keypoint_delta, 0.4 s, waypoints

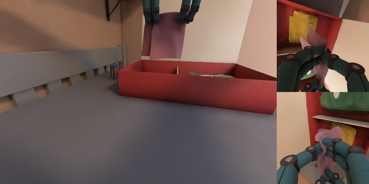R 132 -70 405, 1 83 56, -18 55 -81, 0, tips 0 -6 143, 12 6 145, -12 7 145. L 42 -68 422, 16 83 54, 8 -55 83, 0, tips 0 4 142, 12 -6 145, -12 -6 145. Base. Head 8 22. Camera 964, 0 37 93, 100 0 0

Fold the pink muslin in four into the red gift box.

R500500500t500517491i500486493m500487493 L500500500500497504499502496t500484491i500513494m500514493
